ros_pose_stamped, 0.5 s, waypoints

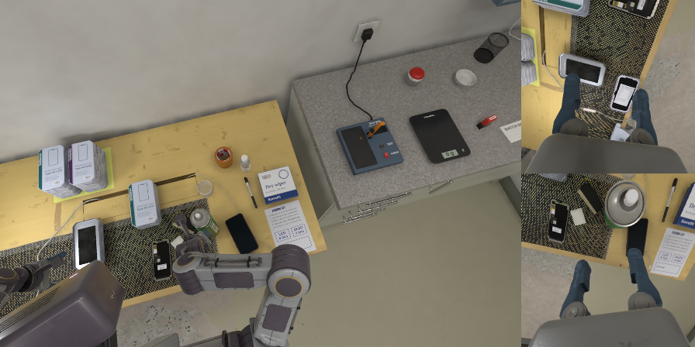R 339 -116 1041, 30 5 -95, 46 -88 10, 51. L 366 287 1028, 16 -21 -96, -98 3 -18, 72. Base. Camera 181 -273 1913, 34 -8 -94, -26 -97 -1
right_pose: {position: {x: 0.3393, y: -0.1158, z: 1.0410}, orientation: {x: 0.957, y: 0.245, z: 0.153, w: 0.014}}
right_gripper: {position: 0.0515}
left_pose: {position: {x: 0.3659, y: 0.2873, z: 1.0284}, orientation: {x: 0.682, y: -0.719, z: 0.134, w: 0.013}}
left_gripper: {position: 0.0720}
base: {forward: 0.0000, left: 0.0000, turn_left: 0.000}

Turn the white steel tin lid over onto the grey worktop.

right_pose: {position: {x: 0.3568, y: -0.0926, z: 1.0851}, orientation: {x: 0.823, y: 0.462, z: 0.318, w: 0.085}}
right_gripper: {position: 0.0360}
left_pose: {position: {x: 0.3946, y: 0.3302, z: 0.9630}, orientation: {x: 0.841, y: -0.468, z: 0.271, w: 0.009}}
